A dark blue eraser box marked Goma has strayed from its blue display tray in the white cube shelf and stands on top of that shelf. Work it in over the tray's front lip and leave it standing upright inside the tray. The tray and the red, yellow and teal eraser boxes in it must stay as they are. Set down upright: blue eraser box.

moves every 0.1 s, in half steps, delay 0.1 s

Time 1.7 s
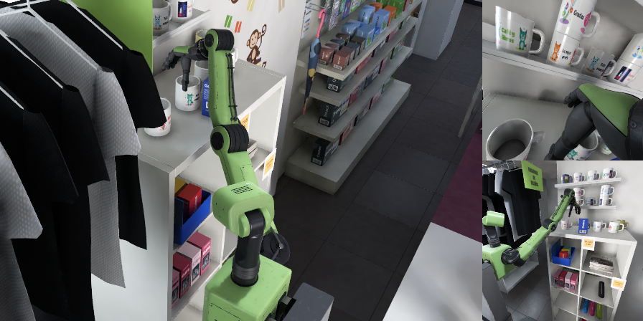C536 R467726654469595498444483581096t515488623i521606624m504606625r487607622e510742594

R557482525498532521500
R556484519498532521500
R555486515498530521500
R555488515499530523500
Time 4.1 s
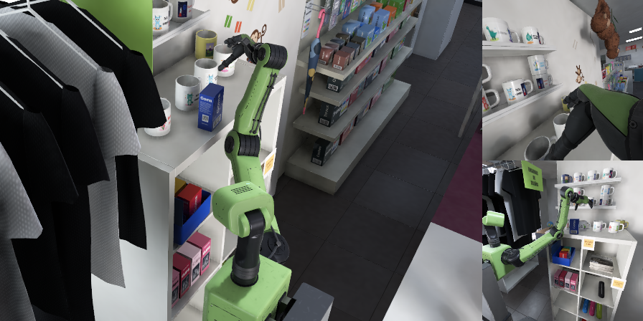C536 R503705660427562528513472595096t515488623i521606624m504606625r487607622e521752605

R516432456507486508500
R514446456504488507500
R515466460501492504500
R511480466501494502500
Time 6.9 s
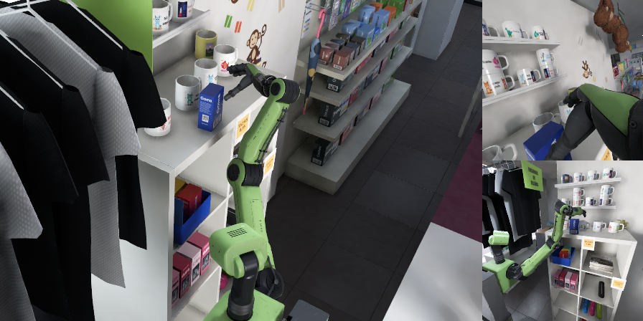C536 R507725648421557523505469595096t515488623i521606624m504606625r487607622e524775599

hold
R501502502
R500508500
R500514500e500514500
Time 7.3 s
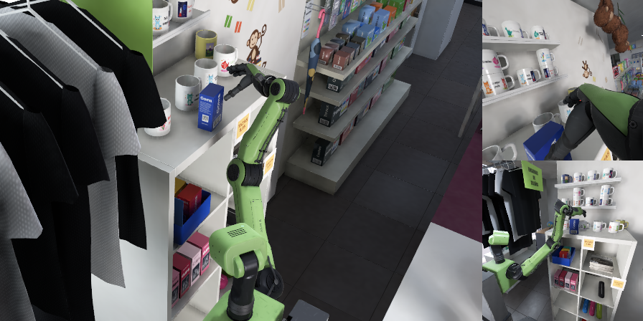C536 R507726648421558523505469595096t515488623i521606624m504606625r487607622e524775599

R500516500e501516498
R500512500
hold
hold
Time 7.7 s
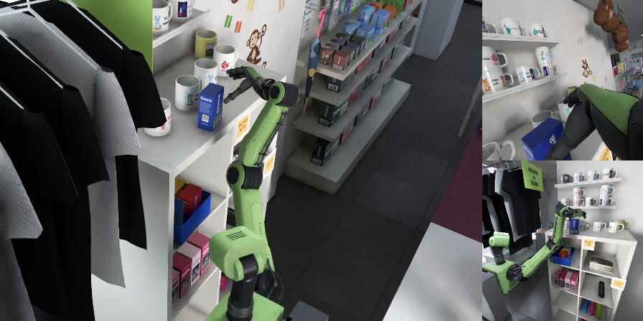C536 R507728649421557523505469595096t515488623i521606624m504606625r487607622e524777599

hold
R499500498
R498498499
R486494502
R473488502501498504500
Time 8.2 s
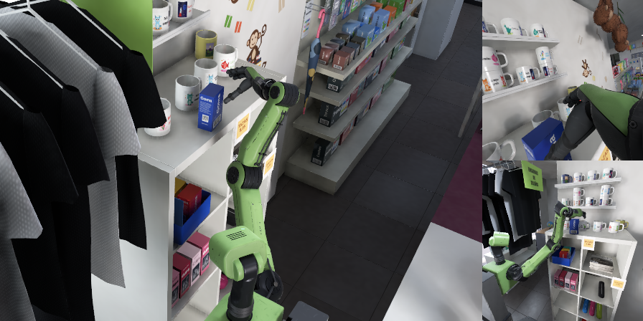C536 R507728648421557523505469595096t515488623i521606624m504606625r487607622e524777599

R460486493499498504500
R452488487497498505500
R448500493492498502500
R450514500489498499500
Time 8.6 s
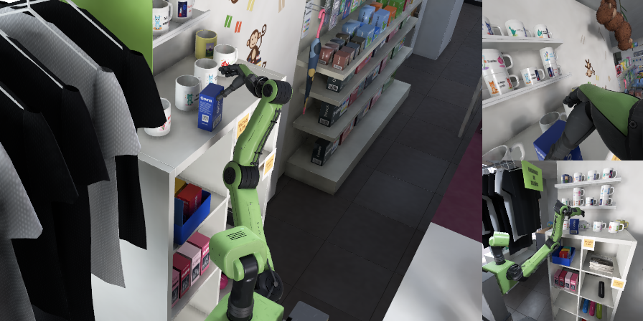C536 R498726647419555521504471596096t515488623i521606624m504606625r487607622e520777597

R469528507489500497500
R490534509488500495500
R504530507490500495500
R507524504493500496500
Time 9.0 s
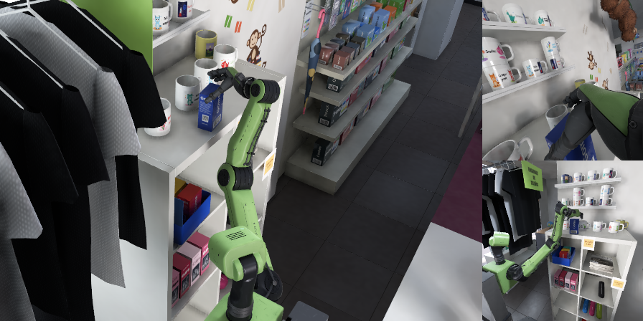C536 R493732648421559515503479598096t515488623i521606624m504606625r487607622e518779598

hold
hold
hold
R498502501500500500500
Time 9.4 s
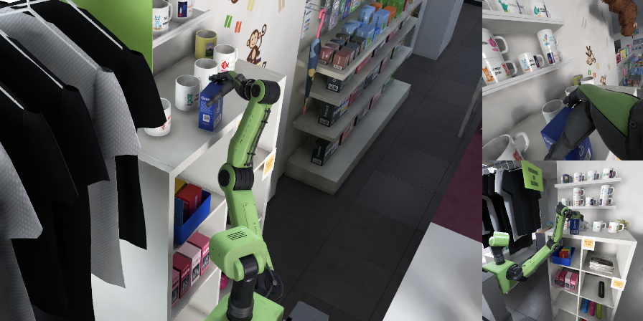C536 R494734648422561514503481598096t515488623i521606624m504606625r487607622e518780599

Ri500496501m500496500r500496500
R500500500i500488501m500488500r500488500
Ri500487501m500488500r500488500
Ri500488500m500488500r500488500
Ri499503500m500488500r500488500
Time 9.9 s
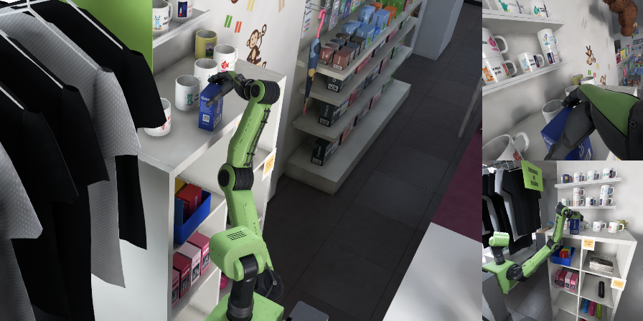C536 R494734649422561514504481598094t515487623i522595625m504596625r488595622e518780599

Rt500512503i499497501m500498500r500497500
Rt501525505i499491501m500497500
Rt501534505i499481501m500495500
Rt500527503m501490499r500500499
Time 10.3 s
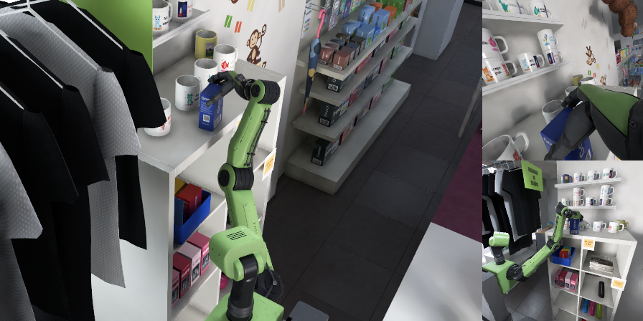C536 R494734648422560515504481598083t516496625i522592626m503596625r487591622e518780599

Rt498521501i498486499m501482498r501493500
Rt498518501i498489499
Rr501491501
Rm502482499r501491500
hold
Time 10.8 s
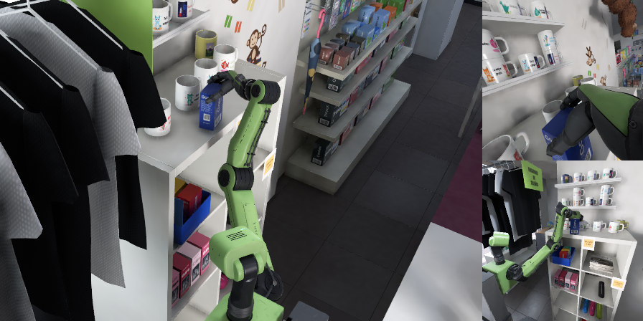C536 R494734648422560515504481598074t516502626i523586626m503596625r487590622e518780599

R495500506500498500500
R495492510
R499484502501494502500
R507476488501494502500t497519502
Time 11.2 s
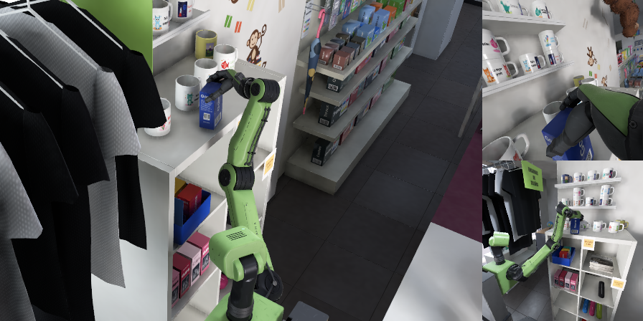C536 R493732650421560513502480598074t516501626i523584626m503596625r487590622e519778598

R511474480501494502500
R509478481501496504500
R503486491t498520500i499494499m502483498r501493500
R499496498
